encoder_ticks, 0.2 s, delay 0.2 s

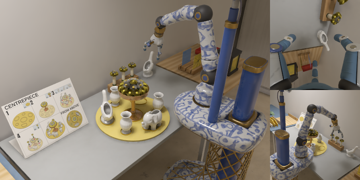R joints 6 12 -3 107 -12 42 29, 534 -110 303, 30 -20 -93, 81 -47 36, 116, tips 0 -66 147, 57 33 147, -57 33 147. Torso joints 580. Base. Camera -530 1361 1130, 54 -65 -53, -76 -65 1
2117,2180,2013,3270,1916,2530,2376,116,0,-66,147,57,33,147,-57,33,147,580,0,0,2048

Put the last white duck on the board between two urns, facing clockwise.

2140,2263,2000,3168,1936,2565,2378,116,0,-66,147,57,33,147,-58,33,147,580,0,0,2048
